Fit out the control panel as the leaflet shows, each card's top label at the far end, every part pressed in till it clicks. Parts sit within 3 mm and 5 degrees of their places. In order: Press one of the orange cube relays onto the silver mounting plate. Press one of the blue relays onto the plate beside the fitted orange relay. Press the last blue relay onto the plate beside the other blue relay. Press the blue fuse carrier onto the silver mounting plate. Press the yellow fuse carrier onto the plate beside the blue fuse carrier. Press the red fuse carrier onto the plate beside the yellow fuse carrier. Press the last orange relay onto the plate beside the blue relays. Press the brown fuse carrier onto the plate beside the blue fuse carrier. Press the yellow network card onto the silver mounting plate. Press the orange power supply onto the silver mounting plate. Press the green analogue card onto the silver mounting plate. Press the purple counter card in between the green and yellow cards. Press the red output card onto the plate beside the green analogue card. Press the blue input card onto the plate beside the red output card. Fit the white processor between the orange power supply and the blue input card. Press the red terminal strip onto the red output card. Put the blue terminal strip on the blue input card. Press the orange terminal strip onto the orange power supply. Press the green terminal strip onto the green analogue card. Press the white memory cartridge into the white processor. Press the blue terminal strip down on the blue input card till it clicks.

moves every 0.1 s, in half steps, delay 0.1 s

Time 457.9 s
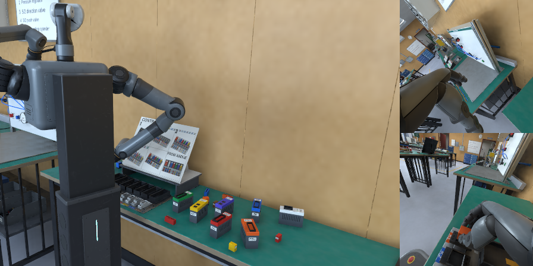C514 R372660630475591466419499559016t518531623i525563624m506562624r486543556e472562612 L283537667500600500569500427096t517513622i529394623m506393625r482393621e268497566

Rt503535484i499484494m500484493
hold
hold
hold
hold
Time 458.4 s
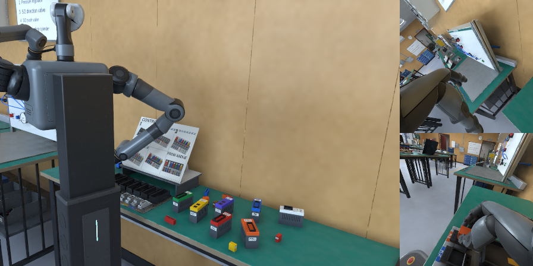C514 R372661630474590466419498559015t518530623i525562624m506562623r486543556e471563612 L283537666500600500569500427096t517513622i529394623m506393625r482393621e268497566

R502504500
R502492500
R500492500500500498500
R500492500
hold
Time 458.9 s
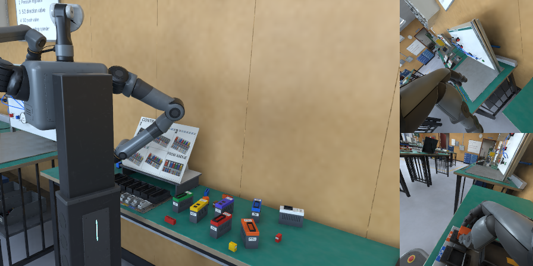C514 R373660630475591466419500559016t517531623i525563624m506563624r486543556e472562611 L283538667500600500569499427096t517513622i529394623m506393625r482393621e268497566

hold
R498500500t504527490i499488496m500487495
R498504500t501509498i500496499m500495499
R500504500t500499500i500501500m500501500
R502502500i500502500
